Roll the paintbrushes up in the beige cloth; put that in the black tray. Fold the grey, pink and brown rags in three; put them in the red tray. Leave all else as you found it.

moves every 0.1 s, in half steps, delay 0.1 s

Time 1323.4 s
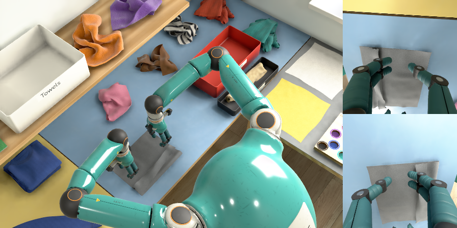C555 R474891497501600499576499434034t500474646i512525647m488525647e533816538 L442891460500600499424501565034t500526645i512475647m488475647e414814393

R506524494 L507526496
R502520499502500499500 L502522499
R500512500 L500512500
R500504500500500500500 L500504500
hold
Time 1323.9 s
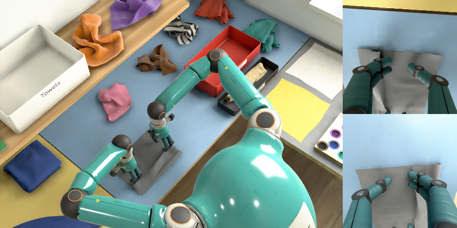C555 R475896496501600499576499435034t500474646i512524647m488525647e532818538 L443896459501600499424501565034t500526645i512475647m488475647e414816394

R500498500
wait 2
R500500500
R500502500 L500502500
R500504500 L500506500
R500508500 L500508500
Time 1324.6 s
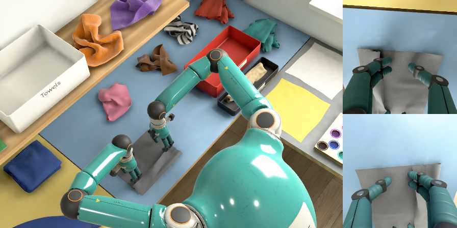C555 R475896496501600499576499435034t500474646i512524647m488525647e532818538 L443897459501600499424501565034t500526645i512475647m488475647e414817394

R500508500 L500508500
R500508500 L500508500
R498506501 L500508500
R500498500 L500500500
hold
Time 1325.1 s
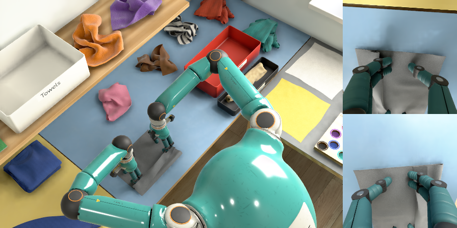C555 R475897496501600499576499434034t500474645i512525647m488525647e532819538 L444898459501600499424501565034t500526645i512476646m488475647e414817394

L498500501
hold
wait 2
R500502500 L500502500
R500504500 L500504500
R500506500 Lm500501499
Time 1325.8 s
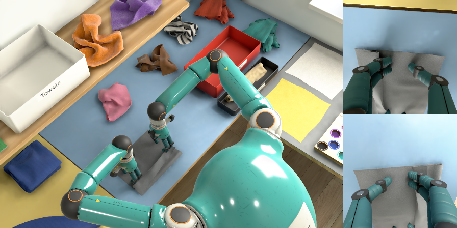C555 R475897496501600499576499435034t500474645i512524647m488525647e532819538 L443898459501600499424501565034t500526645i512475647m488475647e414817394

R500506500 L500506500
R500506500
hold
Lt500499500
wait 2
Rt500502500i500498500m500498500 L498506501t500498500i500501500
Rt500506499i500495499m500495499 Lt500494498i500505499m500504499
Rt500510497i500492498m500492498 Lt500490497i500508498m500507498
R500506500499500498500t500511497i500491498m500491498 Lt500490497i500508498m500508498
Rt500509497i500493498m500493498 Lt500493498i500507499m500506499
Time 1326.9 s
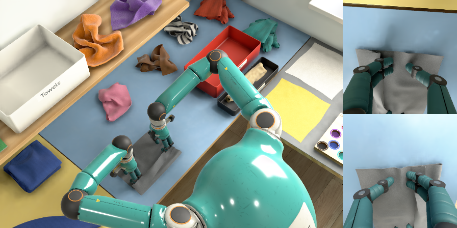C555 R475898496501600499576499434019t500483643i512518645m488518645e532819538 L443898459501600499424501565019t500517643i512481645m488481645e414818394

R501504502t500505499i500494499m500495499 L500504500t500495500i500505500m500505500
R501504502t500504500i500495500m500496500 L500504500499500498500t500496500i500504500m500504500
R500504500t500493504i500504503m500504503 Lt500496500i500504500m500504500
R498506501499500498500t500495503i500504502m500503502 L500506500t500496499i500504500m500504500
Rt500495502i500505502m500505502 L500506500
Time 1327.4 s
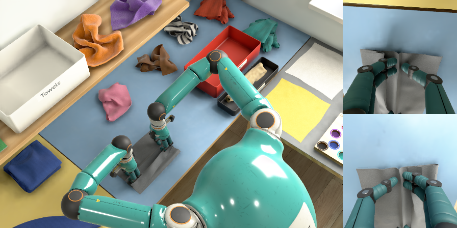C555 R475898496502600499576498435012t500485644i512514645m488515646e532819538 L443898459501600499424502565006t500511642i512488644m488488644e414818394

Rt500499501i500502501m500501501 Li500503500m500503500
R500506500t500502500i500499500m500498500 Lt500499501i500501501m500501501
Rt500505499i500496499m500495499 L500506500t500497500i500502500m500502500
Rt500507497i500494498m500494498
Rt500507498m500494499 L500508500499500498500t500496499i500504500m500503500
Ri500496499m500496499 L500506500
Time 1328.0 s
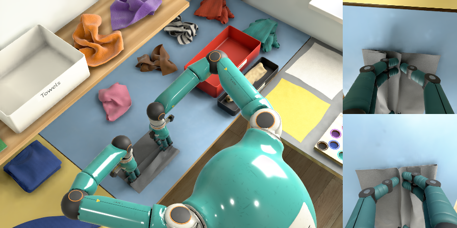C555 R475898496502600498576497435002t500491642i512510644m488510644e531819538 L443898459502600499424502565001t500509642i512490644m488491644e414818394

Ri500497500 Lt500496499m500503500
R500504500499500498500t500503499i500497500m500496499 Li500504500
R500506500t500504499i500497500 Li500504499m500503499
Ri500497500 Lt500495498
L499506498499502498500i500504499
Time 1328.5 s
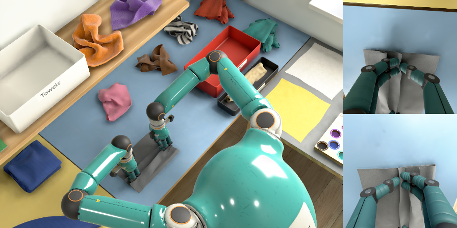C555 R475898496503600498576497435000t500492643i512509644m488509644e531819538 L443898459502600499424502565000t500508643i512491644m488493644e414818395

Ri500496499m500496499
Rt500504498
Rm500495499
hold
hold
R499504503 L500508500
hold
R500506500 L499506498
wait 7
R498502501 L499504498
R498498501499500498500 L499500498
R500492500 L498494501
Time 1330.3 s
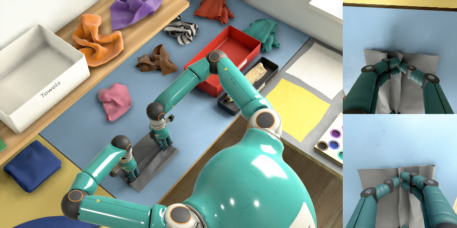C555 R475898496503600498576496435000t500492643i512508644m488508645e531819538 L443898459503600498425503566000t500508643i512492644m488493644e414818394

R500486500 L498488501t500496499i500503500
R500484500t500505499 L500484500497498499500i500503499m500503499
R500484500 L500484500i500504499
R500488500 L500488500t500496499
R500492500t500505498i500496499m500496499 L498492501m500504499
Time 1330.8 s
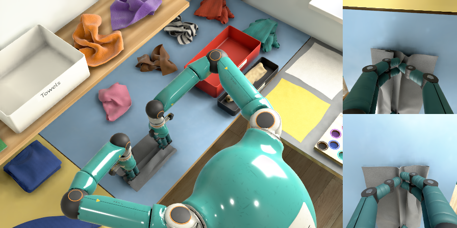C555 R475894496503600498576496435000t500493643i512508644m488508645e532818538 L443895459503600497424504565000t500506643i512493645m488493644e414816394

R500496500i500495499m500495499 L500496500t500495498i500504499
L500498500i500505499
Rt500505498m500495498
Rt500506498m500495498 Li500505498m500505499
Ri500495498 Lt500494498
Li500505498
Ri500494498m500494498 L500500500m500505498
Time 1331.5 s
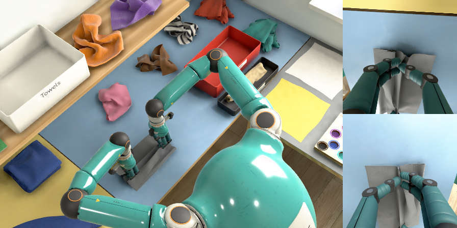C555 R475893496503600498576496435000t500494644i512508645m488507645e532817538 L443894459503600497424504565000t500506644i512493645m488494645e414816394

R501490502 L500490500i500506498
R501476502 L498476501t500493497
R499458503t500507497 L498458501m500506498
R498444501498500501500i500494498 L498444501
R496434502 L496434502503500501500
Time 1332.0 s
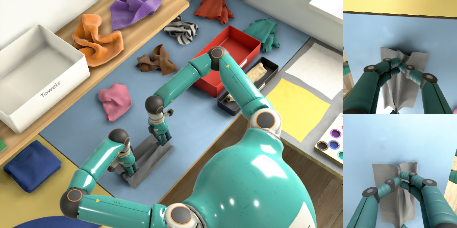C555 R474885496503600497576496435000t500493644i512507645m488507646e533813538 L443886459503600497424504565000t500506644i512493646m488494646e414812393

R497434504 L496432505
R493434508 L492434507500502500500
R490436510501500502500 L487436509e507468501
R485438515e501466493 L484438513e508468502
R480438518e497466490 L481438515e508474507
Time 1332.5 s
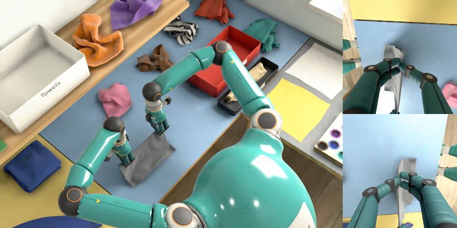C555 R472867498502600497576497435000t500493644i512507646m488507646e535805537 L440868462503600498425503566000t500506644i512493646m488494646e416804392

R478440519 L478440519e508478510
R478442519 L478440519e509476513
R478440521 L477440520
R476442522 L475442521
R470448525 L472448524
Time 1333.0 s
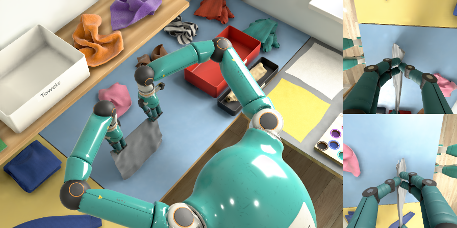C555 R466851504502600497575497434000t500493644i512507646m488507646e533798534 L434851467503600498425503566000t500506644i512493646m488494646e418798395

R467452527 L467452527
R471460527 L470460525
R478472521 L477470520
R486484512 L486484512
R494494506
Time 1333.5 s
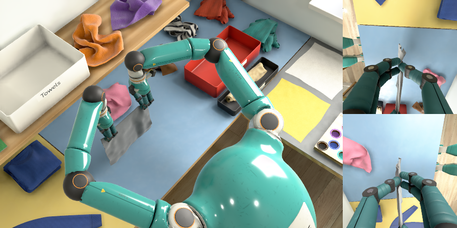C555 R459842510502600497575497434000t500493644i512507646m488507646e529795531 L427842473503600498425504566000t500506644i512493646m488494646e421795401

hold
hold
hold
hold
hold
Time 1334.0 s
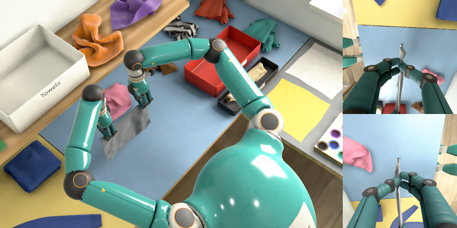C555 R459842510502600497575497434000t500493644i512507646m488507646e528795530 L427842473503600498425503566000t500506644i512493646m488494646e421795401

hold
hold
hold
hold
R500500500
